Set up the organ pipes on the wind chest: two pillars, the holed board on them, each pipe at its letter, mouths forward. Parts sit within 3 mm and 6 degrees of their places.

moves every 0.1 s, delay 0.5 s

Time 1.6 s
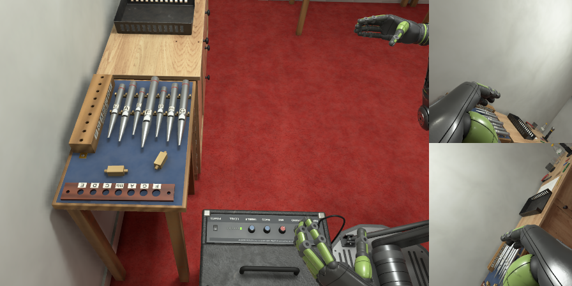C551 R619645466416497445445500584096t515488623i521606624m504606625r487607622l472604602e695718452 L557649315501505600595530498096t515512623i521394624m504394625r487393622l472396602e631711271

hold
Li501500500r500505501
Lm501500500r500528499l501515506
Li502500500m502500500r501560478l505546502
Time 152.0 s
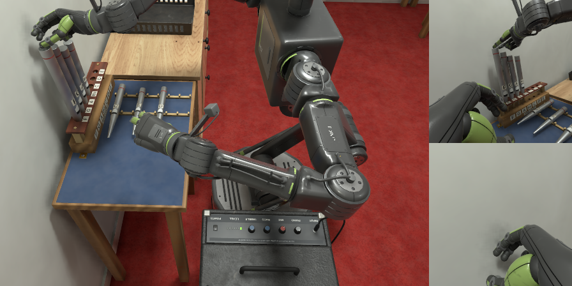C551 R391635438424538448443497582031t516524625i524569626m506569625r490541566l478539560e477623510 L463666391479577561585545473036t515479624i524427625m506428626r490460566l479461559e565649337

R500499501t497499500
hold
hold
hold
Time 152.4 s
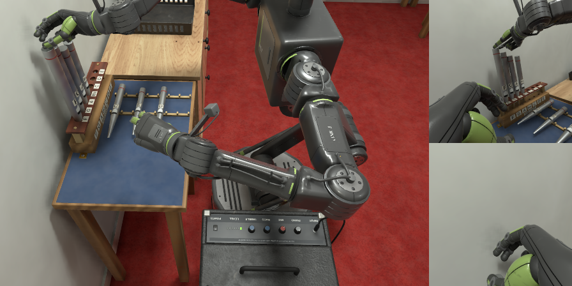C551 R393635437424538448443497582029t516525624i524569626m506569625r490541566l478539560e476625510 L463665391479577561585545473036t515479624i524427625m506428626r490460566l479461559e565649337

Rt497499501
R501499501
hold
R501499501t497499500
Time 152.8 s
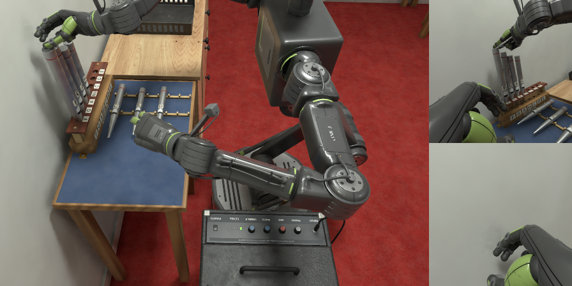C551 R393635436424538448443497582030t516525624i524569626m506569625r490541566l478539560e476625510 L463666391479577561585545473036t515479624i524427625m506428626r490460566l479461559e565649337

R501498501
hold
R501497501t497500499
R501496502
R502495502
R502493502t501500500
R501492501
R501494501t502500500
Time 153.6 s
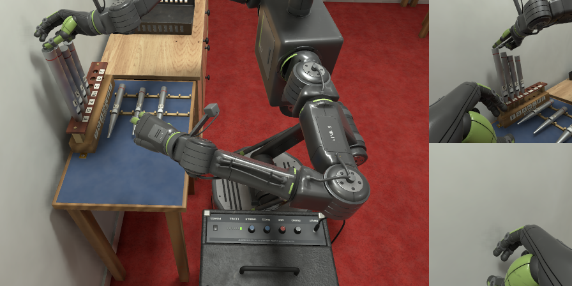C551 R393634436424538448443497582031t515524625i524569626m506569625r490541566l478539560e476625509 L463666391479577561585545473036t515479624i524427625m506428626r490460566l479461559e565649337

hold
hold
hold
hold
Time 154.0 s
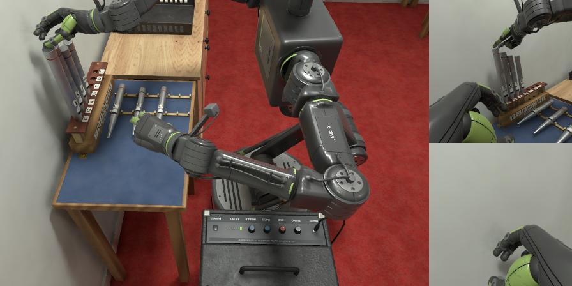C551 R393633436424538448443497582031t513524624i524569626m506569625r490541566l478539560e477624510 L463666391479577561585545473036t515479624i524427625m506428626r490460566l479461559e565649337

hold
R501498502
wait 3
R510494503498502499500t501502500i499497499m500499500
R518492504496504497500t501504499i499496499m500498499r500500498l501501498
R520500506494506494500t500501500i500498500m500499500r501500500l501500500
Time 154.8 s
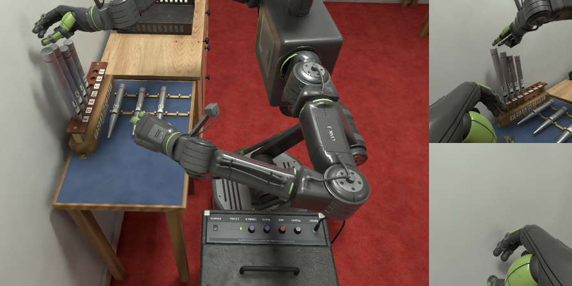C551 R393631436424538448443497582030t515524624i524569626m506569625r490541566l478539560e477623509 L463666391479577561585545473036t515479624i524427625m506428626r490460566l479461559e565649337

R519510509492509491500t500503500i500498500m500499500r500500499l501500498
R518516511490511490500i500499500m500499500r500500498l500500498
R517517511490511490500t500500501i500501500m500499500r500500501l500500501
R517517511491511489500
R517517511491511489500t500499500l500500502
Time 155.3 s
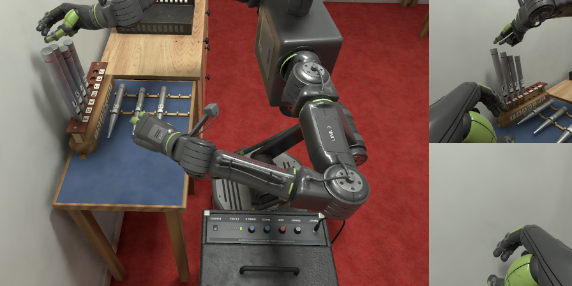C551 R397630437423538449445501584027t515525624i523567625m506569625r490541565l478539560e477622510 L463666391479577561585545473036t515479624i524427625m506428626r490460566l479461559e565649337

R518517511490511490500
R517516511490511490500
R515517511490511489500e498505501
R514518511490511489500e499502502
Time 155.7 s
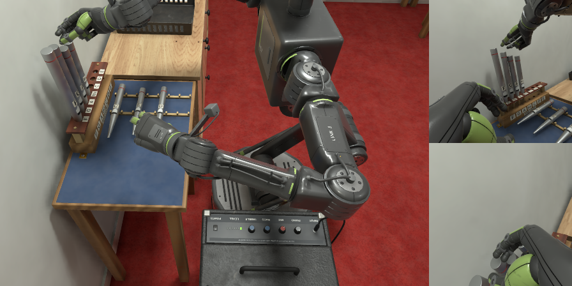C551 R404636441421542455460520589024t515528624i523565625m506567625r490541564l479539558e477623511 L463666391479577561585545473036t515479624i524427625m506428626r490460566l479461559e565649337

R513519511490511490500e500498504
R512519511491511490500e500498505
R510519511491511490500e499500505
R508521511490510490500e498503507
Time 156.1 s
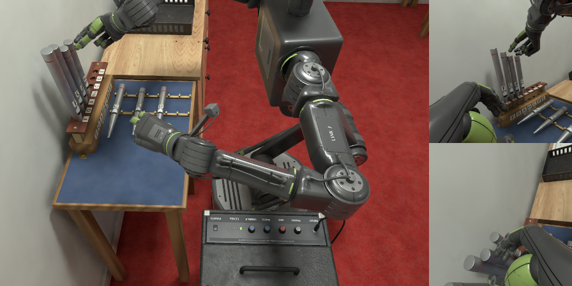C551 R412644446421548462479538590025t515527624i524567625m506567625r490541566l479539560e476626512 L463666391479577561585545473036t515479624i524427625m506428626r490460566l479461559e565649337

R507522511490510490500e497507507
R506523511490511489500e497507507
R504523511490511489500e497506508
R502524511490511490500e496510508
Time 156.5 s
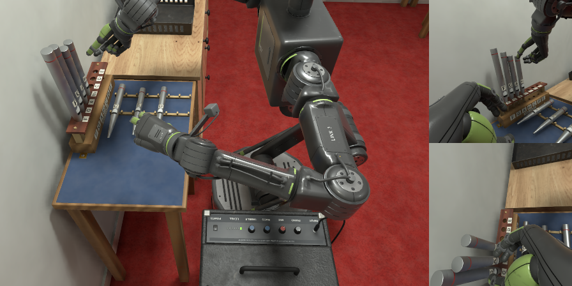C551 R417653451423555468502552585025t515527624i524567625m506567625r490541566l479539560e475626514 L463665391479577561585545473036t515479624i524427625m506428626r490460566l479461559e565649337

R502525512490511490500
R502525512490511490500
R502524512491511490500
R502524511491511490500
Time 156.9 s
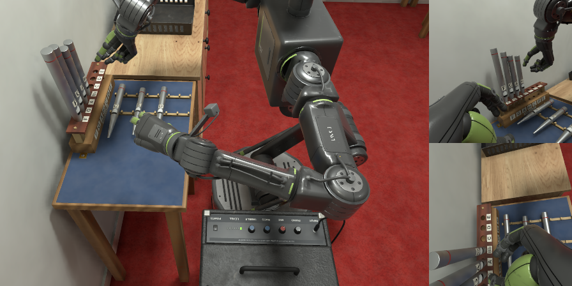C551 R420664455427562471524563574025t515527624i524567625m506567625r490541566l479539560e474628518 L463665391479577561585545473036t515479624i524427625m506428626r490460566l479461559e565649337

R502525511490511490500
R502525512490511490500
R502525512490510490500
R502525512490511490500
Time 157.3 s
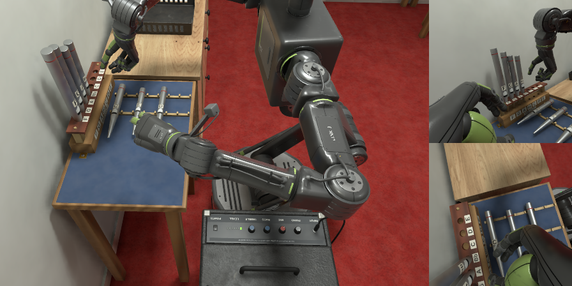C551 R421675460432569474546567558025t515527624i524567625m506567625r490541566l479539560e472634523 L463666391479577561585545473036t515479624i524427625m506428626r490460566l479461559e565649337

R502525512490511490500
R501524512490511490500
R501525513491511490500
R501526512491510491500
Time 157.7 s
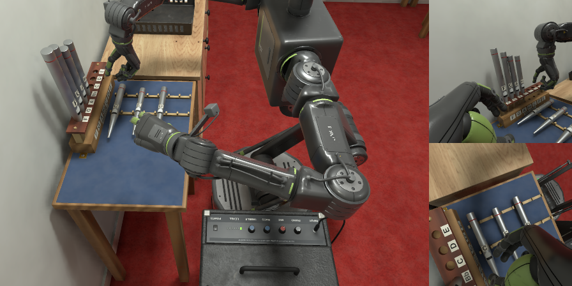C551 R422687464439575474564566539025t515527624i524567625m506567625r490541566l479539560e471642529 L463666391479577561585545473036t515479624i524427625m506428626r490460566l479461559e565649337

R499528509493508493500
R497529506495505496500
R496526503498502498500
R496521502
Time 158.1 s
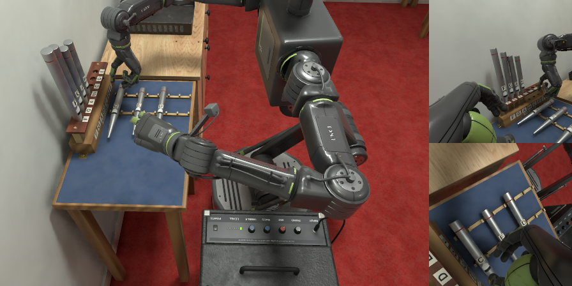C551 R423699469446580472579559517025t515527624i524567625m506567625r490541566l479539560e471651536 L463665391479577561585545473036t515479624i524427625m506428626r490460566l479461559e565649337

R498512501
hold
hold
hold
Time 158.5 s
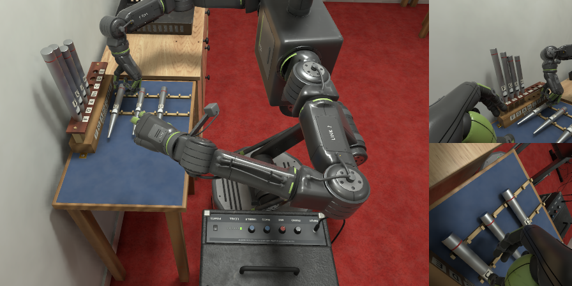C551 R422713473452582470586551501025t515527624i524567625m506567625r490541566l479539560e473661539 L463665392479577560585545473036t515479624i524427625m506428626r490460566l479461559e565649337

R501487499502497503500t500497500i500503500m500503500
R501475496505493506500
R501466493508491509500i500503500
R501462492510489510500
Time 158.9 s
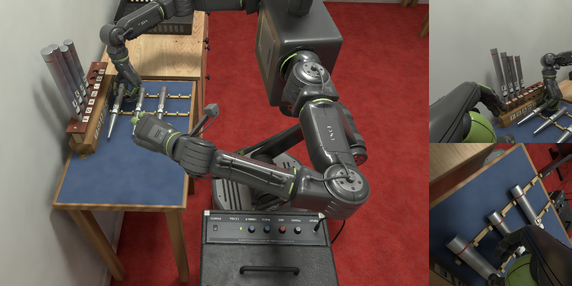C551 R421718473452583470586550501025t515527624i524567625m506567625r490541566l479539560e473662538 L463666391479577561585545473036t515479624i524427625m506428626r490460566l479461559e565649337

R501458492510488510500
R501459493510489511500
R501459493510489511500
R501459493510488511500
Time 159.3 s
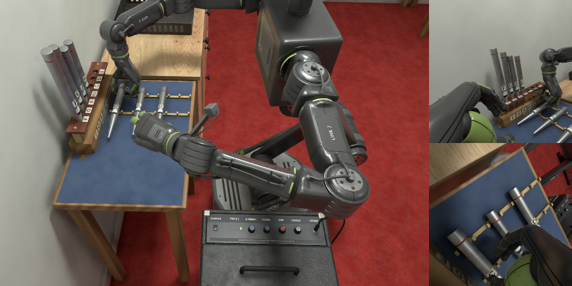C551 R421711472449581471583555509030t515524624i524569625m506570625r490541566l479539560e472659538 L463665392479577561585545473036t515479624i524427625m506428626r490460566l479461559e565649337

R501459493510488510500
R501460493510489510500
R500460493510489511500
R500461493510488511500
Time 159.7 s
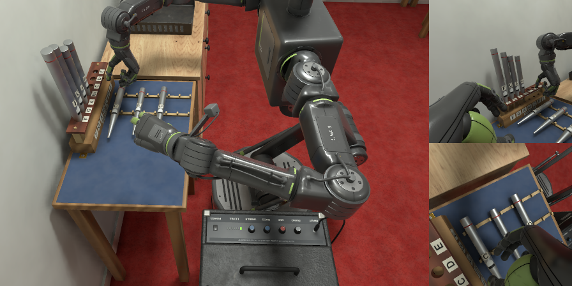C551 R420693468441576474569565532032t515524624i524570625m506570625r490541566l479539560e471648533 L463666391479577561585545473036t515479624i524427625m506428626r490460566l479461559e565649337

R499463493510488511500
R497466494510489511500
R496469494510489511500
R494472494510489511500
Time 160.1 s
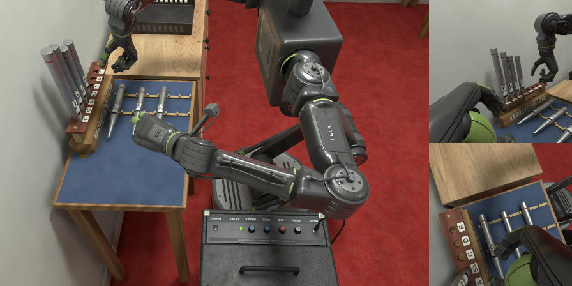C551 R420675464434571474551567553032t515524624i524570625m506570625r490541566l479539560e472636528 L463666391479577561585545473036t515479624i524427625m506428626r490460566l479461559e565649337

R493476494510488511500
R491478494510488511500
R489481494510489511500
R488484494510489511500
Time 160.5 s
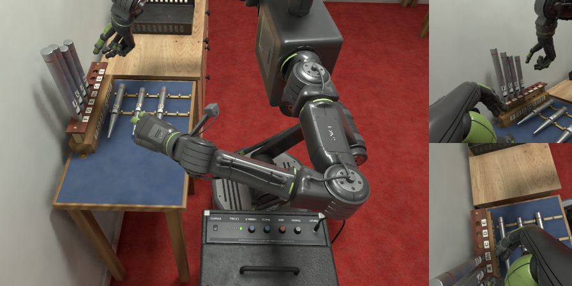C551 R418660461428563472529564571032t515524624i524570625m506570625r490541566l479539560e474626523 L463665391479577561585545473036t515479624i524427625m506428626r490460566l479461559e565649337

R487486495510489511500
R486488495510488511500
R486489494510488511500
R485489494510489511500
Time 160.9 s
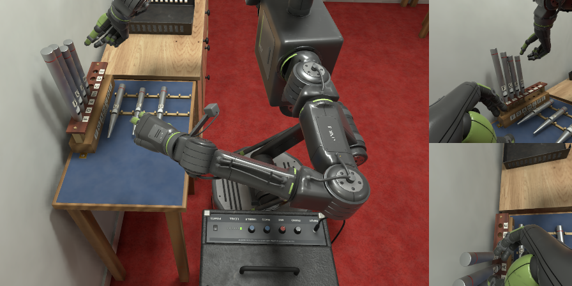C551 R414649457424556468505555584032t515524624i524570625m506570625r490541566l479539560e477620520 L463666391479577561585545473036t515479624i524427625m506428626r490460566l479461559e565649337

R485489494510489511500
R485489495510488511500
R485490495510488511500
R485489495509489511500
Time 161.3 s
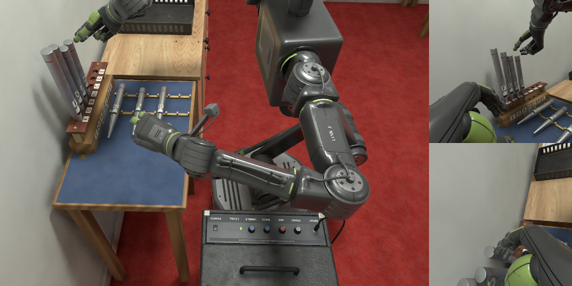C551 R407644454422549462482540590032t515524624i524570625m506570625r490541566l479539560e478617518 L463666391479577561585545473036t515479624i524427625m506428626r490460566l479461559e565649337

R485489495509489511500
R486490496509489510500
R488500498507492507500
R490509500504496504500
